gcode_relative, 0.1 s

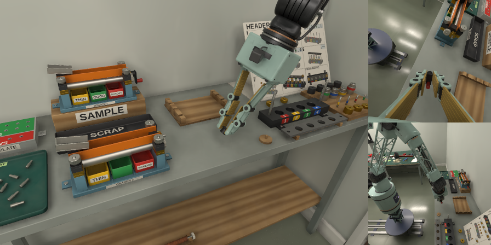R 712 -150 77, 6 39 -92, 96 23 16, 19. Base. Camera 235 219 472, 75 -36 -56, -42 -91 3

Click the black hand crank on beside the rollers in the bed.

G91 G1 X4.3 Y16.1 Z0.0 A5.6 B1.7 C-1.0 S10.2
